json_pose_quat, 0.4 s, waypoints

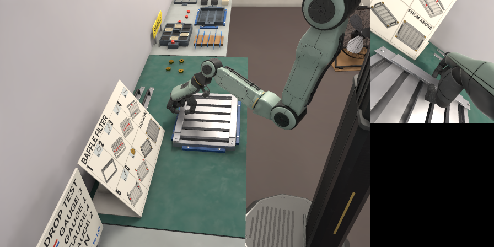R 562 -126 33, 3 3 -100, 99 12 3, 10, tips 22 35 129, 24 75 131, 8 54 76, -13 52 68. Base. Camera 197 909 976, 24 -70 -67, -96 -27 -6
{"arm": {"position": [0.562, -0.126, 0.033], "rotation": [0.003, 0.664, 0.748, 0.020], "gripper": 0.010, "thumb": [0.022, 0.035, 0.129], "index": [0.024, 0.075, 0.131], "middle": [0.008, 0.054, 0.076], "ring": [-0.013, 0.052, 0.068]}, "base": [0.000, 0.000, 0.000]}

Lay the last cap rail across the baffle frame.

{"arm": {"position": [0.562, -0.126, 0.031], "gripper": 0.000, "thumb": [0.023, 0.043, 0.126], "index": [0.025, 0.066, 0.127]}}
